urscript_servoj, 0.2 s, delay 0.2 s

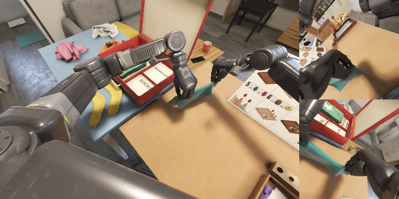R joints 74 36 -73 81 78 -56 -7, 580 -118 139, 0 0 -100, 66 75 0, 0, tips 15 41 126, 21 53 126, 4 50 127, -13 47 122, -27 49 109. L joints 68 20 -65 80 100 -90 -72, 436 21 138, 0 0 -100, 61 79 0, 0, tips 15 -45 121, 21 -57 125, 4 -55 124, -13 -54 122, -28 -55 110. Torso joints 291. Base. Head 20 54. Camera 82 24 609, 51 20 -84, 34 -94 -2
servoj([1.2839, 0.6207, -1.2805, 1.4189, 1.3647, -0.9800, -0.1137]) # right
rq_move(255) # right
set_thumb([0.015, 0.041, 0.126]) # right
set_index([0.021, 0.053, 0.126]) # right
set_middle([0.004, 0.050, 0.127]) # right
set_ring([-0.013, 0.047, 0.122]) # right
set_little([-0.027, 0.049, 0.109]) # right
servoj([1.1859, 0.3548, -1.1352, 1.3958, 1.7386, -1.5654, -1.2584]) # left
rq_move(255) # left
set_thumb([0.015, -0.045, 0.121]) # left
set_index([0.021, -0.057, 0.125]) # left
set_middle([0.004, -0.055, 0.124]) # left
set_ring([-0.013, -0.054, 0.122]) # left
set_little([-0.028, -0.055, 0.110]) # left
set_torso([0.291])
set_base([0.000, 0.000, 0.0000])
set_head([0.3506, 0.9481])

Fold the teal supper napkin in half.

servoj([1.3354, 0.5739, -1.2570, 1.4585, 1.4255, -1.0629, -0.1669]) # right
rq_move(254) # right
set_thumb([0.018, 0.065, 0.116]) # right
set_index([0.020, 0.039, 0.121]) # right
set_middle([0.005, 0.041, 0.122]) # right
servoj([1.1808, 0.4580, -1.0882, 1.6379, 1.7623, -1.5458, -1.0416]) # left
set_thumb([0.017, -0.054, 0.117]) # left
set_index([0.020, -0.049, 0.121]) # left
set_middle([0.004, -0.053, 0.123]) # left
set_little([-0.028, -0.056, 0.110]) # left
set_base([0.000, 0.000, 0.0001])
set_head([0.3483, 0.9481])
